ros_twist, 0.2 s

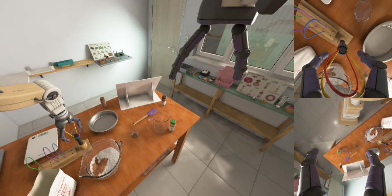R 334 -124 614, 0 0 -100, 0 100 0, 126, tips 0 -74 146, 0 74 147. L 464 440 173, 1 -1 -100, 98 -21 1, 77, tips 0 47 146, 0 -46 147. Base. Head 1 38. Camera 101 4 724, 79 2 -62, 3 -100 0

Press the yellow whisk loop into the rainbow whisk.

right_twist: {linear: {x: -0.001, y: -0.002, z: 0.000}, angular: {x: 0.00, y: 0.00, z: 0.00}}
right_gripper: {position: 0.126}
right_thumb: {thumb_x: 0.000, thumb_y: 0.000, thumb_z: 0.000}
right_index: {index_x: 0.000, index_y: 0.000, index_z: 0.000}
left_twist: {linear: {x: -0.003, y: 0.000, z: 0.003}, angular: {x: 0.00, y: 0.00, z: 0.00}}
left_gripper: {position: 0.076}
left_thumb: {thumb_x: 0.000, thumb_y: -0.007, thumb_z: 0.000}
left_index: {index_x: 0.000, index_y: 0.006, index_z: 0.000}
cmd_vel: {linear: {x: 0.000, y: 0.000}, angular: {z: 0.00}}
head: {pan: 0.00, tilt: 0.00}
